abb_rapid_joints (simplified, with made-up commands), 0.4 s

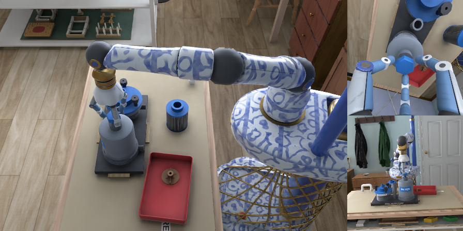R joints -47 58 -59 60 47 84 173, 607 220 1045, 0 1 -100, -99 -11 0, 51, tips 0 -34 146, 29 17 146, -29 17 146. Torso joints 580. Base. Camera 268 817 1874, 14 -60 -78, -97 -23 0
MoveAbsJ [-47.3,57.5,-58.9,59.7,47.1,83.9,172.9], v10, fine, tool0;
g_MoveTo 51.3;
Set_thumb [0.0,-33.8,146.2];
Set_index [29.3,17.2,146.3];
Set_middle [-28.7,16.6,146.5];
Set_torso [580.2];
Set_base [0.0,0.0,0.0];

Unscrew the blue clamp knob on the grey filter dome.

MoveAbsJ [-47.2,57.5,-58.8,59.8,47.0,83.8,172.3], v10, fine, tool0;
g_MoveTo 49.5;
Set_thumb [0.0,-31.8,146.1];
Set_index [27.4,16.2,146.3];
Set_middle [-26.2,15.6,146.5];
